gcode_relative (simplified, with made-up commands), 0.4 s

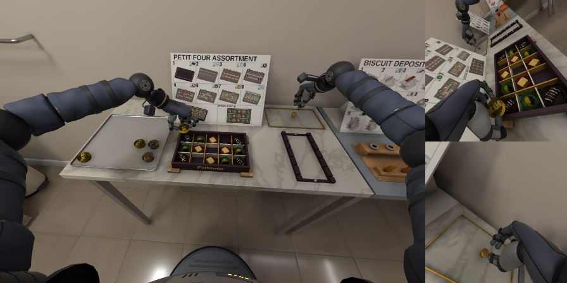R 741 -377 77, 1 0 -100, 100 -3 1, 14, tips 15 32 124, 24 62 125, 7 61 125, -10 40 66, -21 39 59. L 575 138 60, 0 1 -100, -28 96 1, 24, tips 16 -20 106, 17 -74 108, 6 -45 64, -10 -41 57, -22 -41 52. Base. Head 2 48. Camera 129 3 485, 67 3 -74, 4 -100 0

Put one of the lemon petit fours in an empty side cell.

T1 G91 G1 X0.0 Y0.0 Z0.0 A0.0 B0.0 C0.0 S14.0
T2 G91 G1 X-11.1 Y-96.3 Z-0.2 A-0.1 B-0.3 C6.4 S9.4
